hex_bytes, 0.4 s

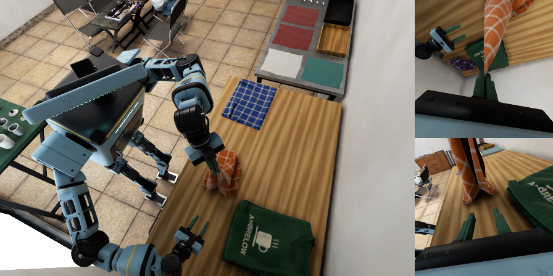R -75 944 141, 46 41 79, 86 0 -50, 40. L -8 652 258, 31 86 -39, 86 -8 51, 2. Base. Camera 1852, -5 86 51, 100 5 0

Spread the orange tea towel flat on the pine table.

800800800800800800A378387C37DA800800800FE08467EF800
